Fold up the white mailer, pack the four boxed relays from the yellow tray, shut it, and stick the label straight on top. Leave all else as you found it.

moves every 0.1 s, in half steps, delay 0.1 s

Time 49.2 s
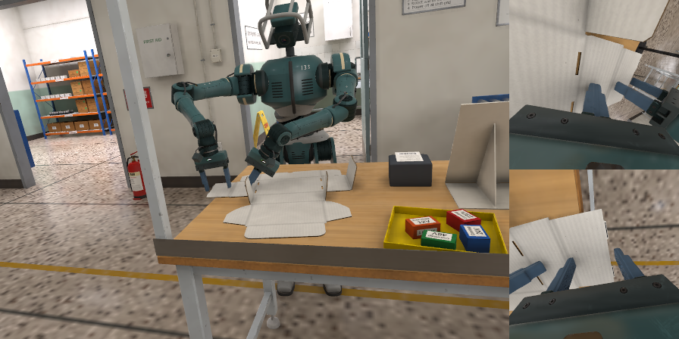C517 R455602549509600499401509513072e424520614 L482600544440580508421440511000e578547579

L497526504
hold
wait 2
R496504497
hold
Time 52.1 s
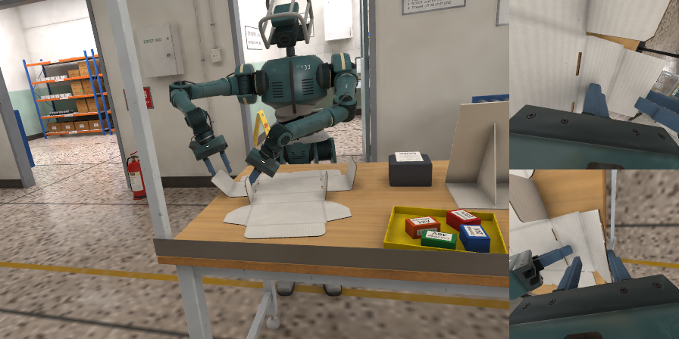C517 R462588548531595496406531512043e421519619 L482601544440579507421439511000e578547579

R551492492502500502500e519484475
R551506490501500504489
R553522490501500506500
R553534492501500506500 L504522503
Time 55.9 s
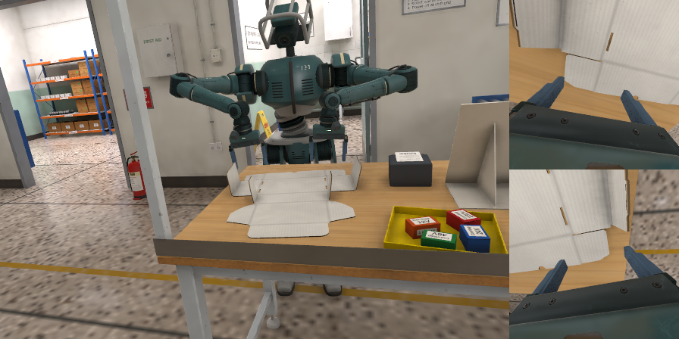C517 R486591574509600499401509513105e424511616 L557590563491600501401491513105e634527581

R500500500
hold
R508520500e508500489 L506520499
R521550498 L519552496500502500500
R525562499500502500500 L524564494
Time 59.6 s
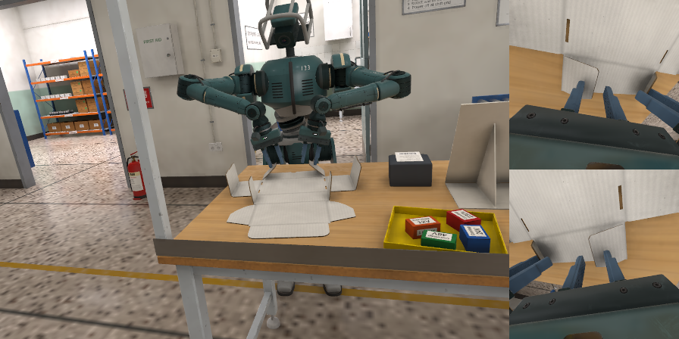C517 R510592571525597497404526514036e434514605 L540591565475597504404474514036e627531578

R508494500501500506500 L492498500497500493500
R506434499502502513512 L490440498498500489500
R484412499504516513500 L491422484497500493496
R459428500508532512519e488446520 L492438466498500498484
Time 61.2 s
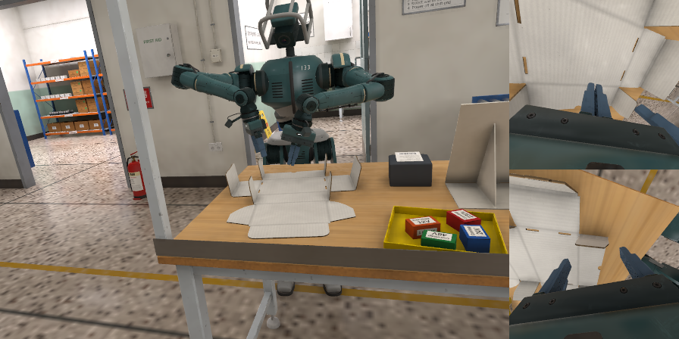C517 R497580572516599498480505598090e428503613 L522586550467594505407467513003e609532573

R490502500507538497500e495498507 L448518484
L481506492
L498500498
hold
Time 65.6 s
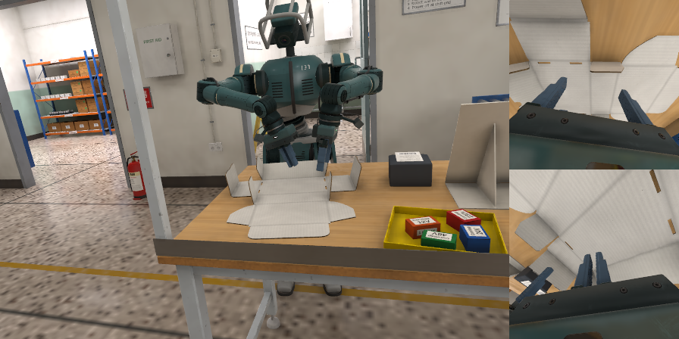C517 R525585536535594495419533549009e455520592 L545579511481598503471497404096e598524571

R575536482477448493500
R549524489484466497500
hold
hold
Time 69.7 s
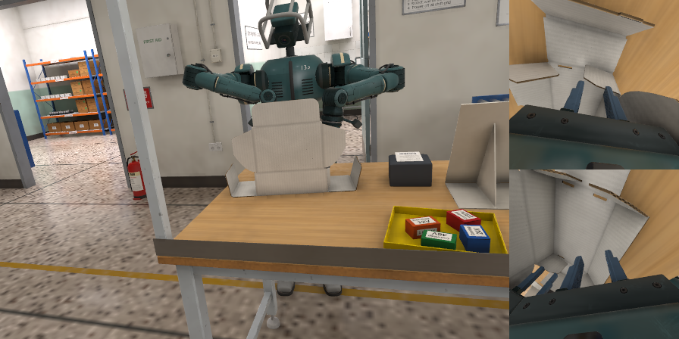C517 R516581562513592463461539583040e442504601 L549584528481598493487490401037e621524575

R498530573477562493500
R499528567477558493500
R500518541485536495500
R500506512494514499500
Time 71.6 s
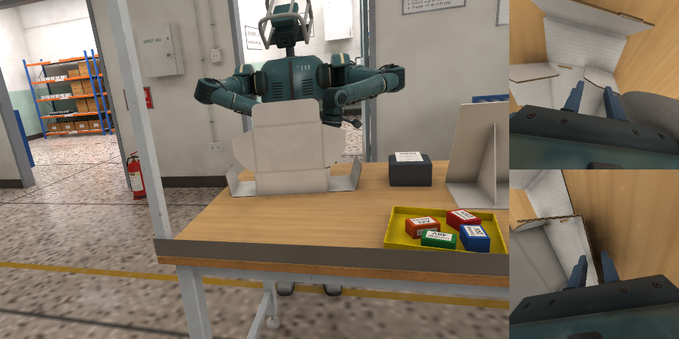C517 R514596569491581442511559580022e452519593 L549584528481598493487490401037e621525575

R497498483511498498500
R497496483519500498494
R498502487533500496500
R498504487544500494500 L503520507509500498512
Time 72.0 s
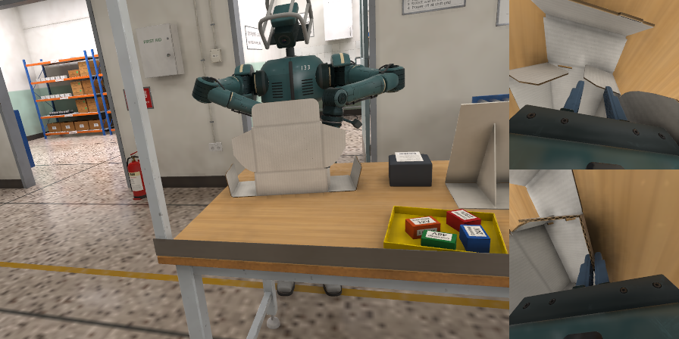C517 R513595564492584446511555583005e450517594 L549584528481598493487490401037e621525575

R499504485550500494500 L506516513520500492500
R499506485554500492500 L507508514529500487519
R499508484557500491500 L506506513527500487500
R499508485553500492500 L505508515518498491518
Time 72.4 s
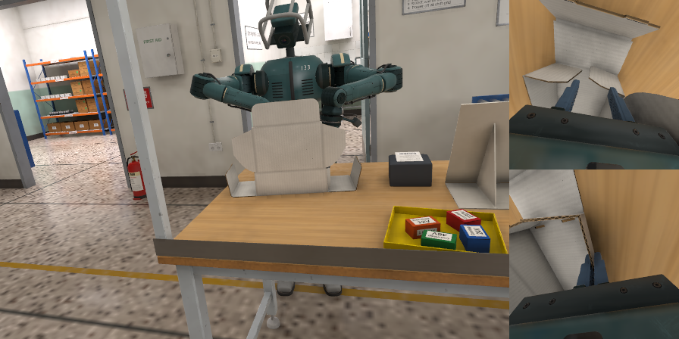C517 R513593562496597475513526596004e448514596 L550583530485599502486500401058e617524574

R502508488536500495500 L502510523515498495500
L501514525513500494516
R503510505 L503514517509500494500
L503520515503500495500
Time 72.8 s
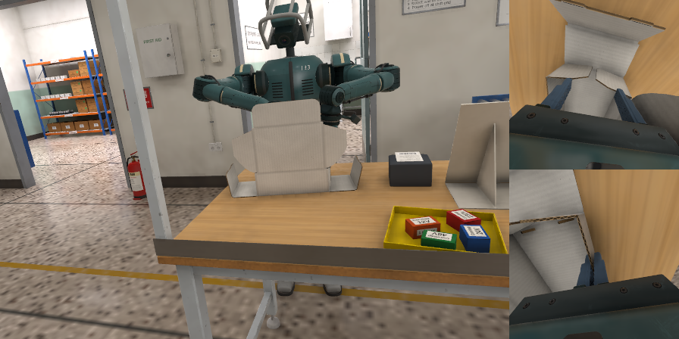C517 R513593559499600498513502599003e450516594 L550582533489599509488508401084e616524573

L502530511494500499500
L503538507485500501500
L503536505492500500500
hold
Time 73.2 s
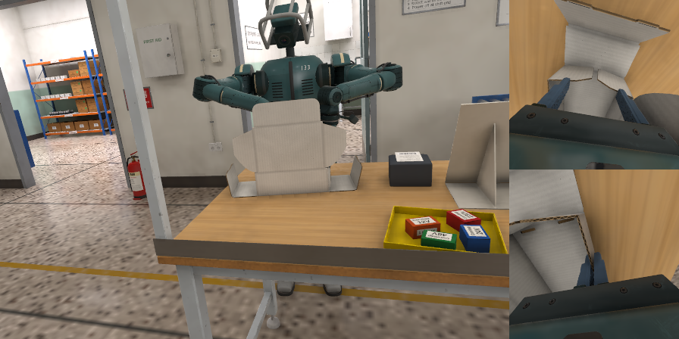C517 R513593559499600498513502599003e450516594 L551583534489599501488499401086e619523574

L503536507502500498500
hold
R501510504504500499511
R501506504
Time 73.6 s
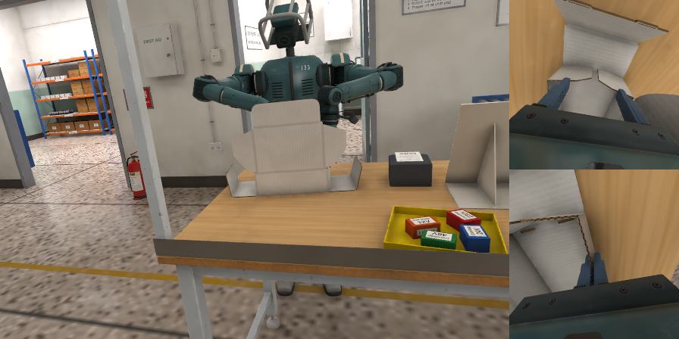C517 R513593559499600498513502599003e450516594 L551583534489599500488499401086e619523574

R502498502504500499523
R502460498
R500428498500498500519e495454507
R495418497498492500500
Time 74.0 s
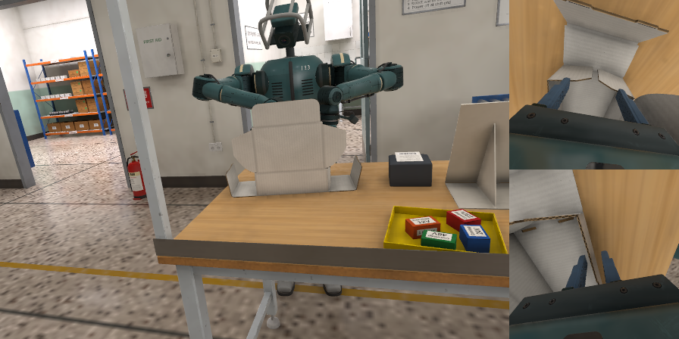C517 R513588560500600500513500599032e450515595 L551583534489599501488499401086e619523574

R485428493498482500518
R466452487498464498500
R451474480496444497515
R443490479496436497500
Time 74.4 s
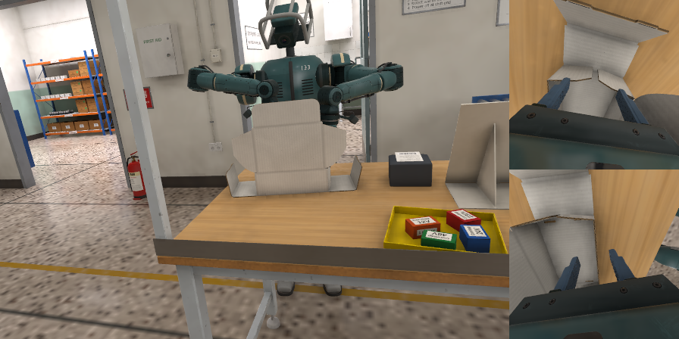C517 R508575558501600498493502600058e446507598 L551583534489599501488499401086e619523574

R441496478495432497513
R441498478495432497500
R441496476495432497514
R441496476495432497500
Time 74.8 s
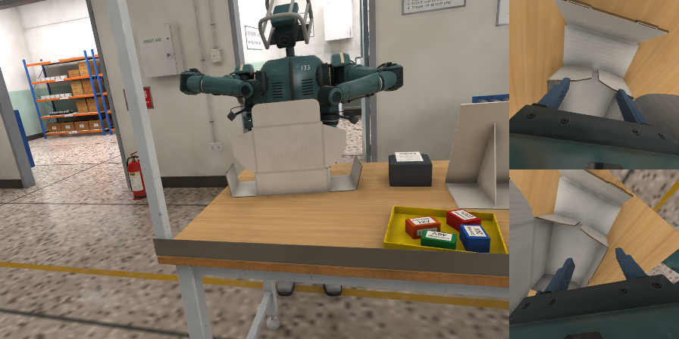C517 R496573554505600496447506584080e437509603 L551583534489599501488499401086e619523574

R441496478495432497514
R441498478495432497500e475506522
R441498476495432497513e477504522
R445504477495434497500e482510517
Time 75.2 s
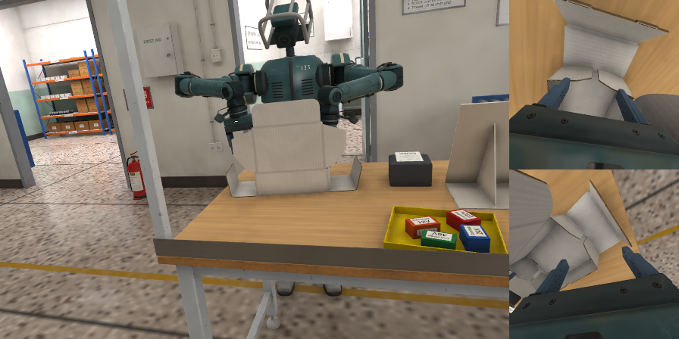C517 R483572550510599497413511548103e430511609 L551583534489599501488499401086e619523574

R453520479495438497500e487516512
R487552483496460497500
R523584488500484500500
R536596491501496504500
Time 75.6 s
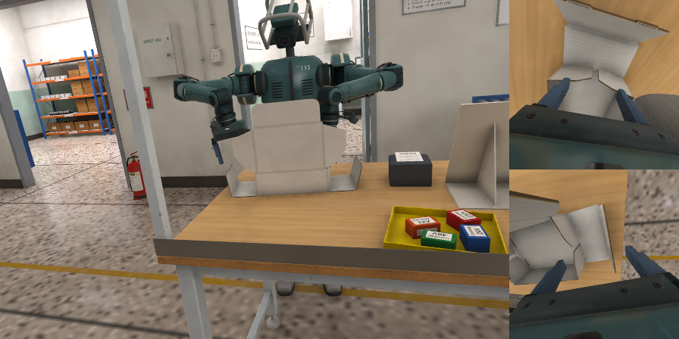C517 R477579547514599498402514514110e428515610 L551583534489599501488499401086e619523574

R530594494500500508500
R521584496500500510500
R515572497500500508500
R517548495
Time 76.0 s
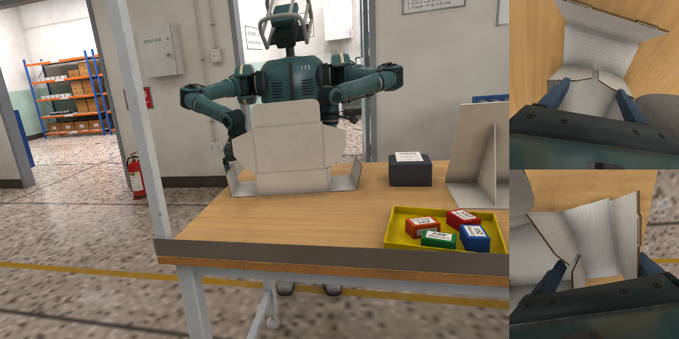C517 R482596546509600499401509513110e434523605 L551583534489599501488499401086e619523574

R521524496500500498500
R515508497
R515506497
hold
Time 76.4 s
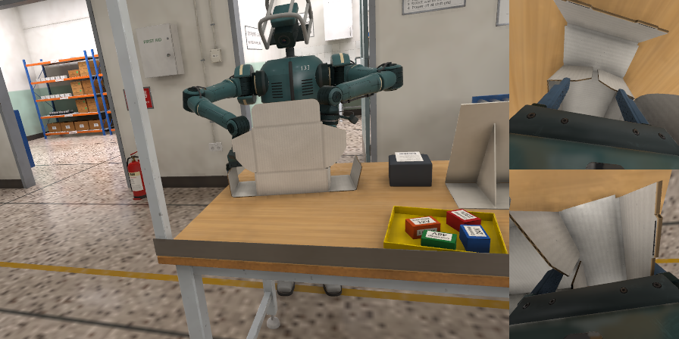C517 R484602545506600499401506514110e437526603 L551583534489599501488499401086e619523574

hold
hold
R515512499500498508500
R515514499503498525493
R515502497505500536500
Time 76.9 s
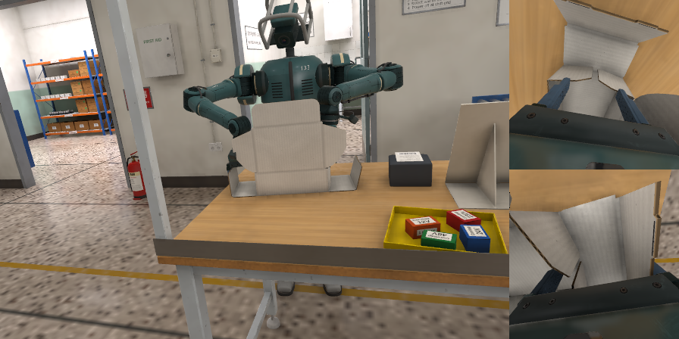C517 R484602545502600500401502514110e439525601 L551583534489599501488499401086e619523574

R513494498508500542488
R515490499508500542500
R523486498506498532506
R533478496496498499500
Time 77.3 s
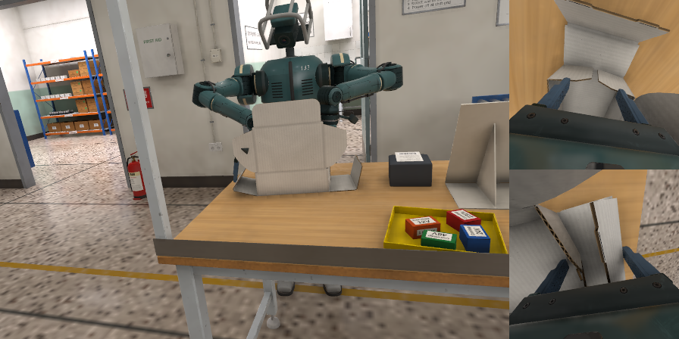C517 R484598545473596503405473514099e451521594 L551583534489599501488500401086e619523574

R544468492487498465511
R544458492480498447500e427482539
R545458490477498442500e421488548
R545460490473498440500
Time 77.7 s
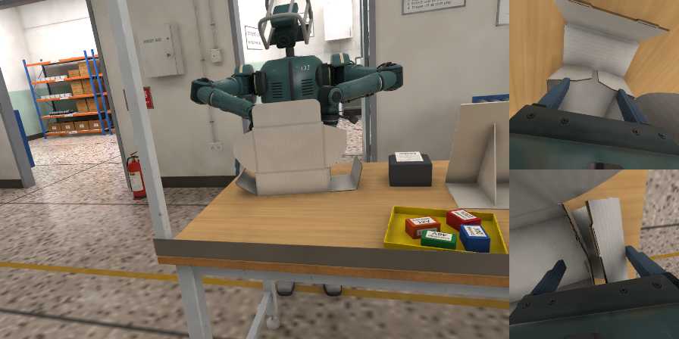C517 R489591544486599496402486515110e445518597 L551583534489599501488499401086e619523574

R538464491471500439500
R533466490467506440500
R529464489465510442494
R529470489468512445500
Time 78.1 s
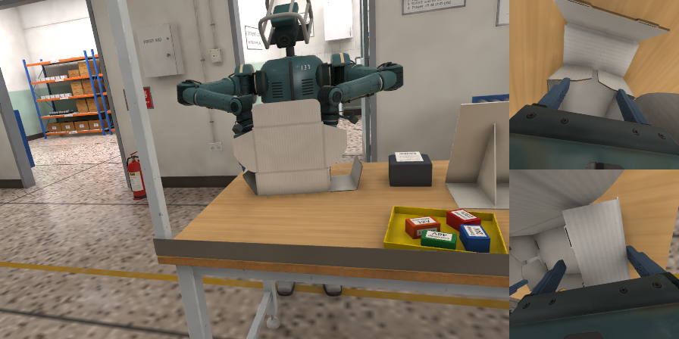C517 R496583543525593475405529513110e430520608 L551583534489599501488499401086e619523574

R524478491473512452500
R516488493483506470500
R505496495494502489500
hold
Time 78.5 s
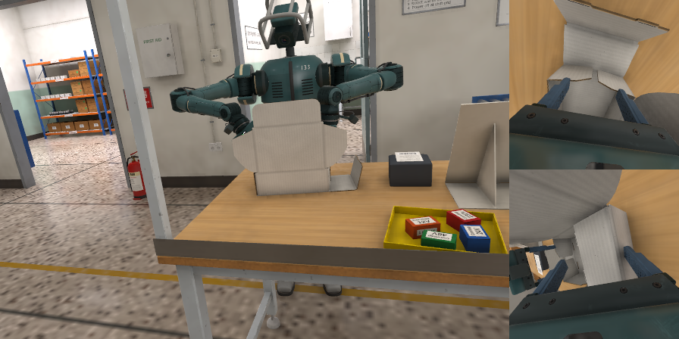C517 R501578542550574456421560511104e421526619 L551583534489599500488499401086e619523574

R501504496500500498500
hold
hold
hold
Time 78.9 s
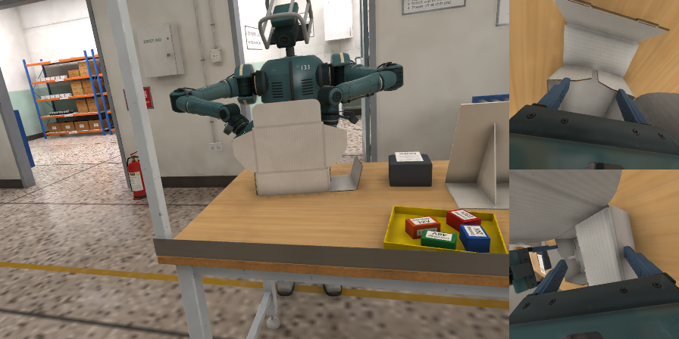C517 R501578542551573455422561511104e421526619 L551583534489599501488499401086e619523574

R500502498
R498506498501500504486
R496512497502498513500
R495518497502496519471
R493518496503496525500
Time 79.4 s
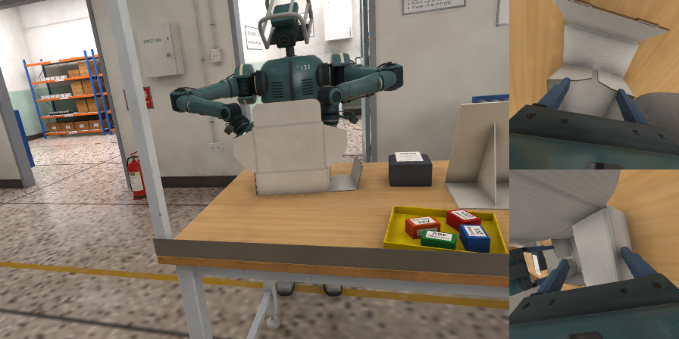C517 R500579542547577456418556510091e422526618 L551583534489599501488499401086e619523574

R494522499504496531475
R494524499506498540500
R496530499506500550483
R496538499507500556500e561474439
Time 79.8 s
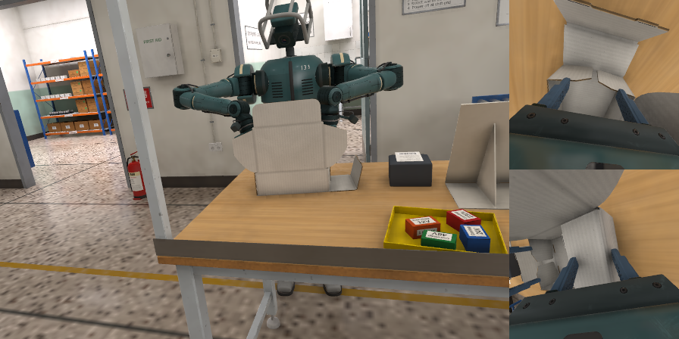C517 R498583542526588460406533511058e426523612 L551583534489599500488499401086e619523574

R494550499506500550484e562484445
R488560500505500536500
R490564500504500519486
R492564498504500511500
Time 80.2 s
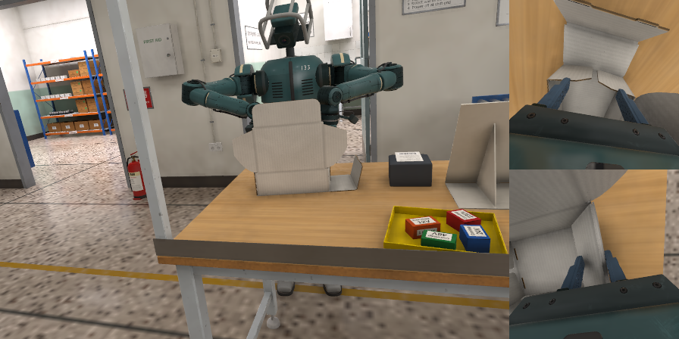C517 R496592542496593462401500511035e437519602 L551583534489599500488499401086e619523574

R494548499501498506489
R492530500501498504500
R498518502502498500490
R496514501504500503490
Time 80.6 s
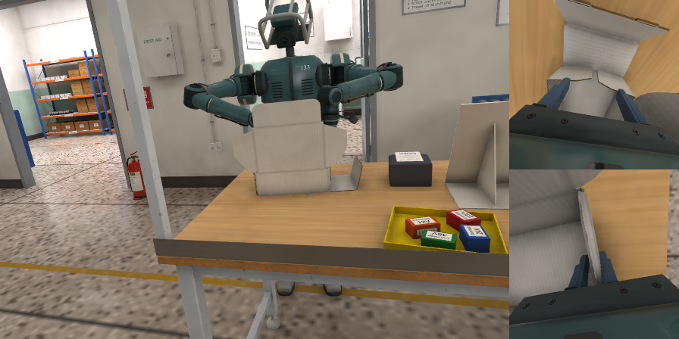C517 R494598542492592462401496511021e439522601 L551583534489599500488499401086e619523574

R496512501504500503492
R494514501503500505493
R494512501503500505494
R496512501503500505495
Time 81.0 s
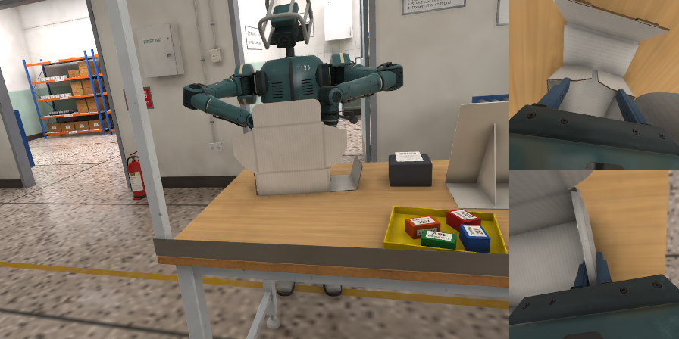C517 R493599542493592463401497511010e438523602 L551583534489599500488499401086e619523574

R498516500
R498524500
R498534500
R496542501
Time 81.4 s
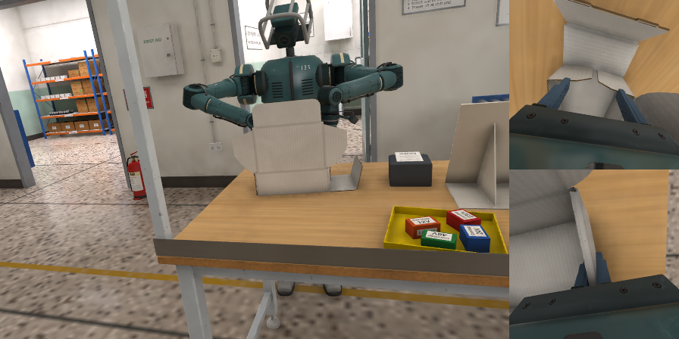C517 R492599542493592463401497512009e438523602 L551583534489599500488499401085e619523574

R496548501502500509510
R494550501503500515500
R492546500505500517509
R494540499501500516500
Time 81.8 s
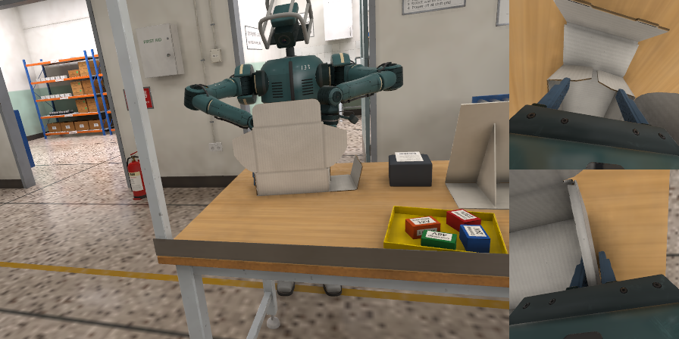C517 R492600543490593464401493511020e439524601 L551583534489599500488499401085e619523574

R496540497499500514500
hold
hold
hold
R499530496498504502489
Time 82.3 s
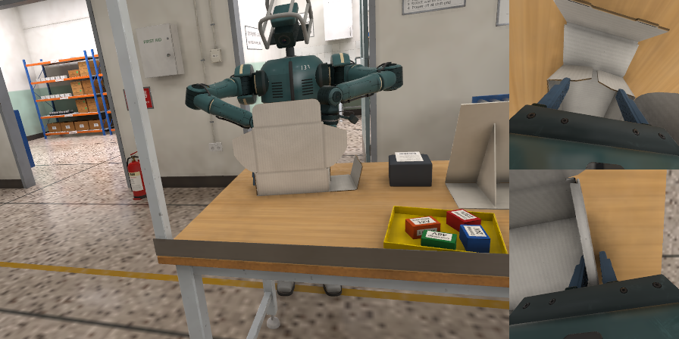C517 R492601543487593465401489509021e441523600 L551583534489599500488499401086e619523574

R501522496497504495479
R501514496496504491500
R499506496494502491500
R499506496
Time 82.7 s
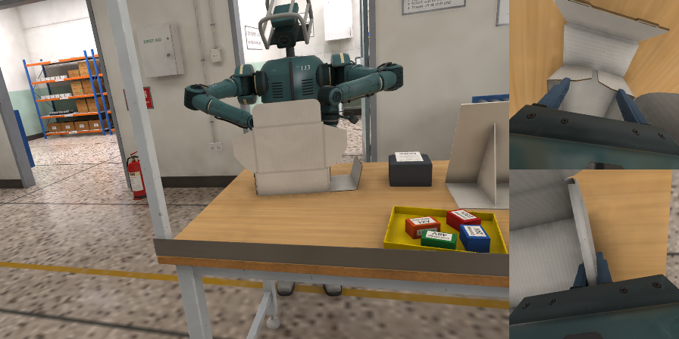C517 R493601543493594465401497511010e438524601 L551583534489599500488499401086e619523574

hold
hold
R499504496 L503488505
L503446505500504498504
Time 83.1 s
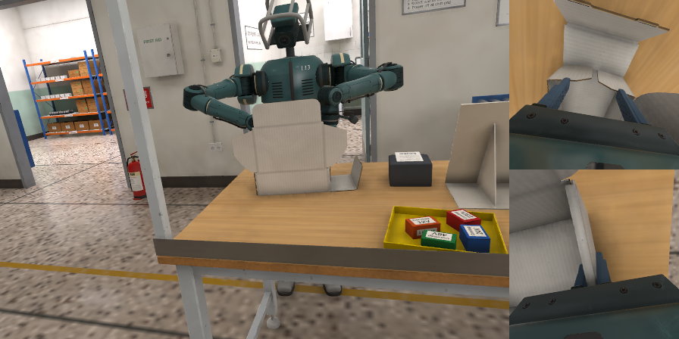C517 R493601543494594465401498512009e438524602 L551583534489599501488500401086e619523574

L509430498496526501500
R496506497 L519448498493548503504
L527478497493562503500
L527492497493568503504
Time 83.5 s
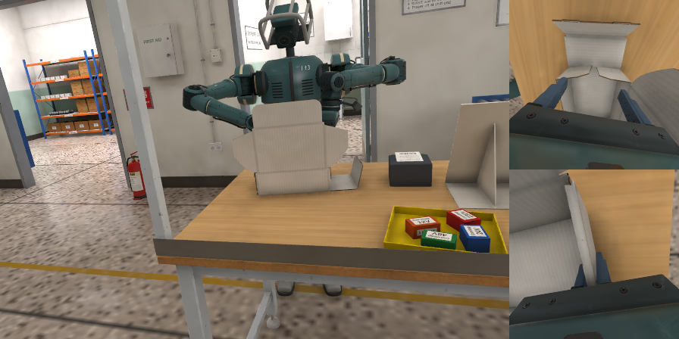C517 R493600543495593464401499511009e437524602 L554571535489599501465497406094e622518575

L527498497493570503500
L527500497491570502504e523498509
L527500497491568502500e521494508
L527500497491568502504
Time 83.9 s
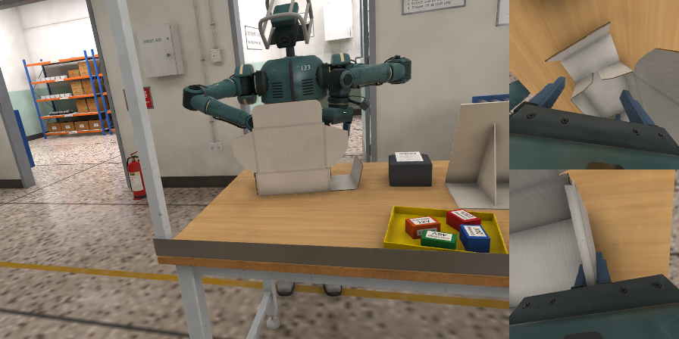C517 R493600543495593464401499511009e437524602 L559571534488599500424491436102e627518577

L527500497494570501500
L527502497494570501504
L525506499493568503500
L521518498493564503500
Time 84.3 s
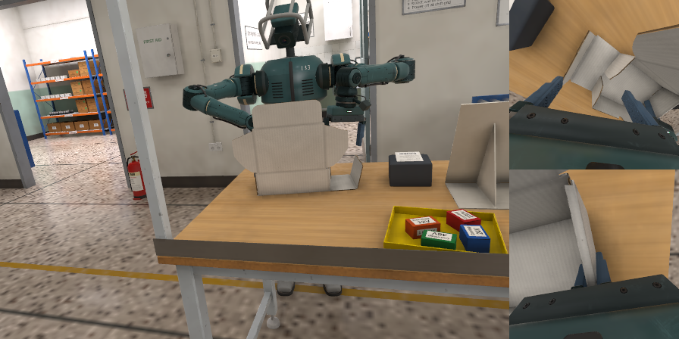C517 R493600543495593464401499511009e437524602 L565571534487599501402487482110e631518579

L498550500496546501500
L477582504496524499500
L466596506499508496500
L467594504499502494500
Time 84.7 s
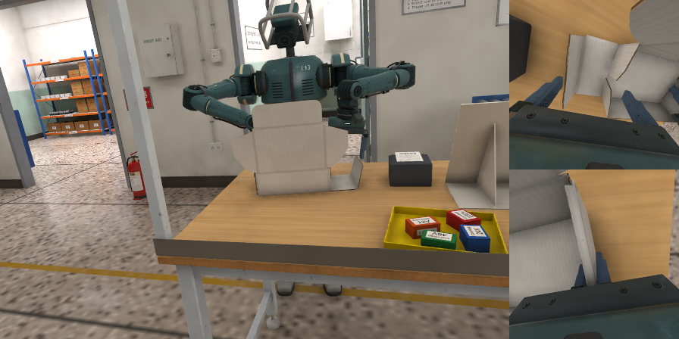C517 R493600543495593464401499511009e437524602 L564583534487599501401487511110e631523579

L477586502498500491500
L485576501498500491500
L484550501
L477524504500500502500
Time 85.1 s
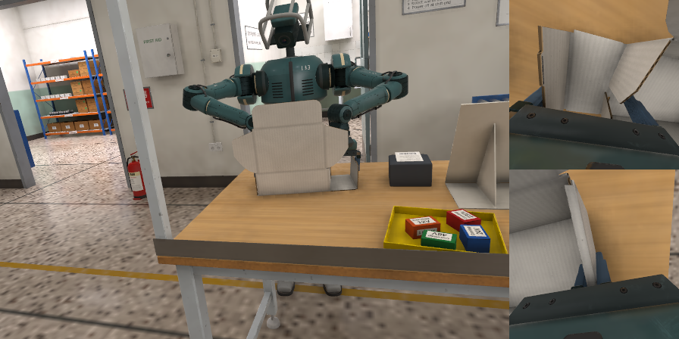C517 R493600543495593465401499511009e437524602 L560600535493600501401493511110e624531577

L479508504
hold
hold
L485504503503500507500
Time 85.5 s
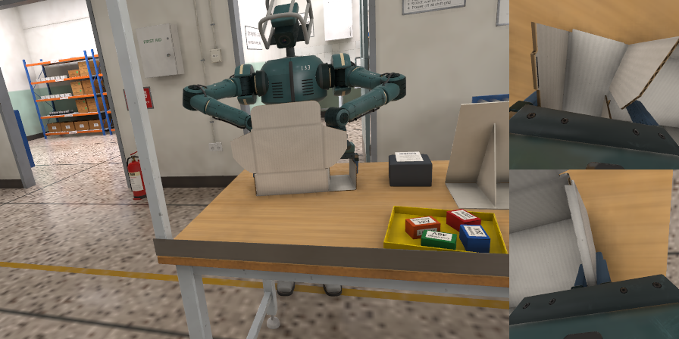C517 R492600543494594465401498511009e437524602 L559601535494600500401494511110e622532576

L485506503503500505500
L485510505500500492500
L485512505498502477493
L485498503496502467500
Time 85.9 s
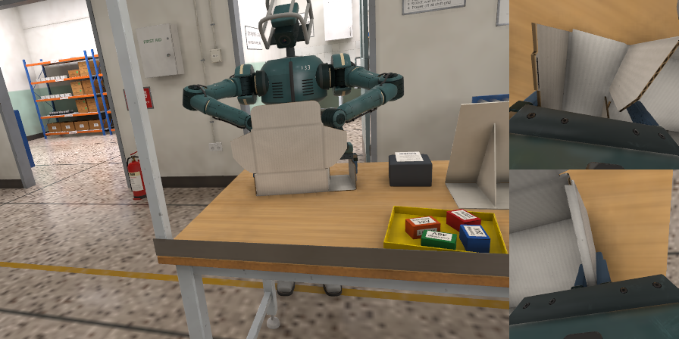C517 R492600543494594465401498511009e437524602 L558601534502600499401502510110e620532575

L489492504496500460488
L487488504496500458500
L479482504496502467505
L471474504496502501500
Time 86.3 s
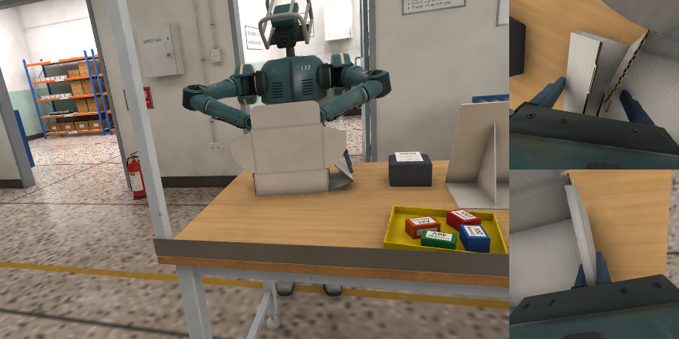C517 R491600543494594465401498512009e437524602 L558597535530595496405530510100e607528572

L462466505496502540508
L473456501493500558500
R503506496496500501500 L473456501490502561500
L473458501490500561500e593500526
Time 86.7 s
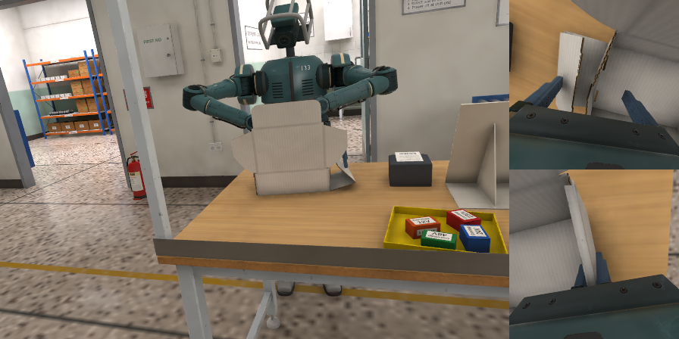C517 R492600543495593464401498511009e437524602 L551589535504600491401505510110e613525573

L476460499488498561500e586508531
L476462499484494558500
L473468501481492557494
L472472499483488556500
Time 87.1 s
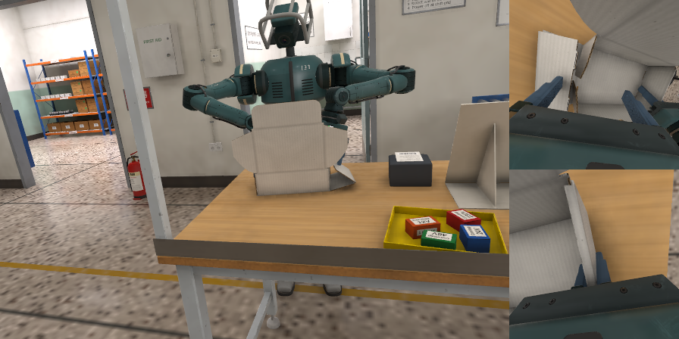C517 R492600542495593464401498511009e437524602 L547582535467593482406468510110e632527579

L474480499486488552500
L484490499491492533500
hold
L500500498500500502500
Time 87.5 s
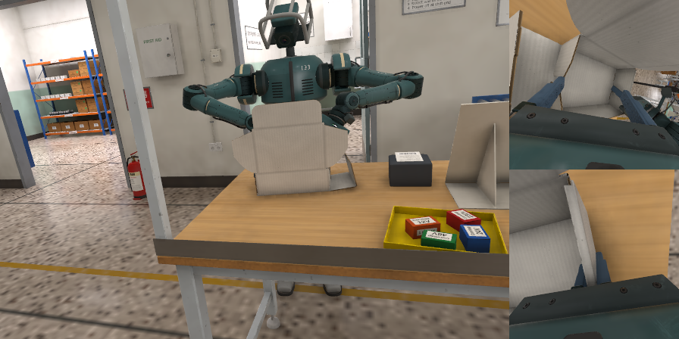C517 R492600542495593464401498511009e437524602 L542577535440573469421439509104e642533586

hold
hold
L500502500
hold
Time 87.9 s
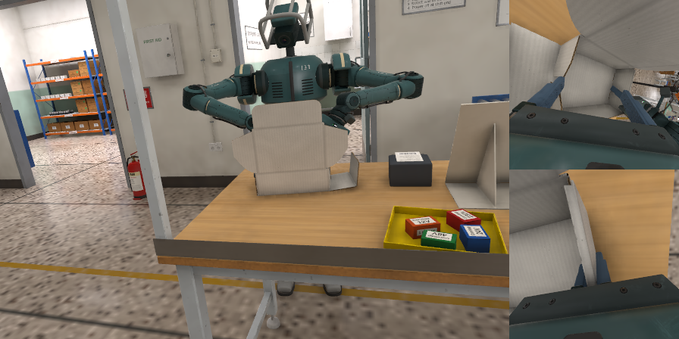C517 R492600542495593464401498511009e437524602 L542577535439573468422438509104e642534587

hold
hold
hold
L498502498
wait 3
L510472500513508476506
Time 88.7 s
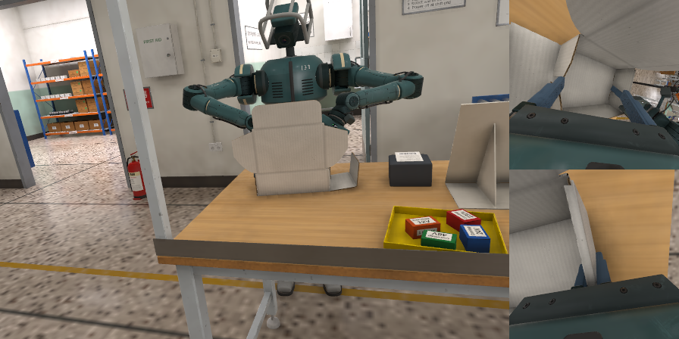C517 R492600542495593465401498511009e438524602 L542577535439573469421439509104e642534587

L524446501526516452500
L555452501529518447500
L590484499528514451500
L611506495525510454500
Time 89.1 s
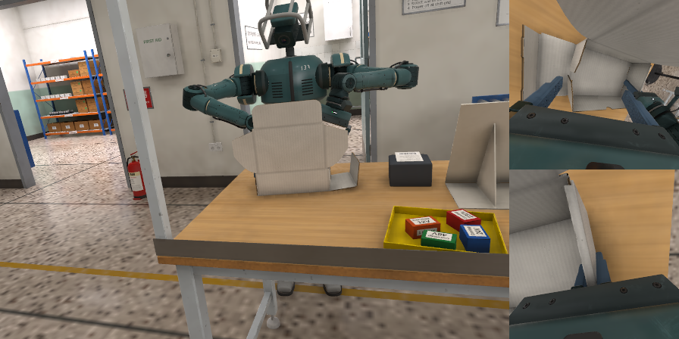C517 R493600542495593464401498511009e438524602 L550569535462592487407463509110e635524581

L603522494520508459500
L554554496514506472500
L500586502507502485500
L471600504502500492500
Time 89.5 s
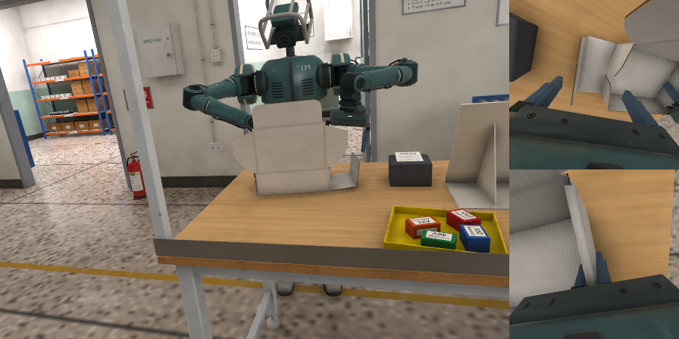C517 R493600542495593464401498511009e438524602 L566577535485599501402485510110e634521580

L469596504500500492500
L477588504498500491500
L484576501498500491500
L484550501
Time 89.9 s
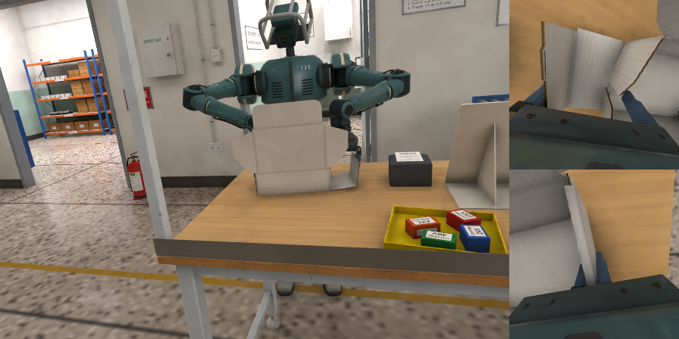C517 R493600542495593464401498511009e438524602 L560597536491600501401491510110e626530577

L479522502500500502500
L481506502
hold
hold
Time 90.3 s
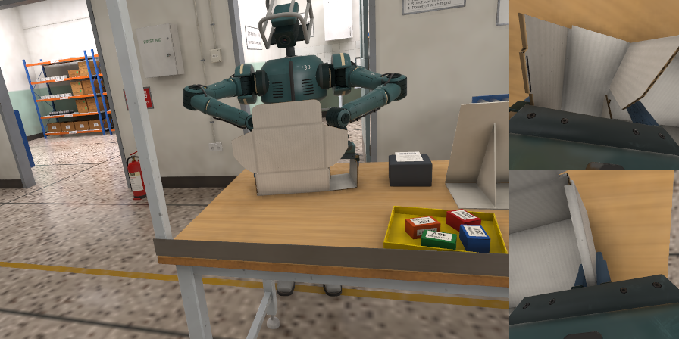C517 R492600542495593464401498511009e437524602 L559601535494600500401494509110e623532577

L483502503501502506500
hold
hold
L483508503500502492500e475492491
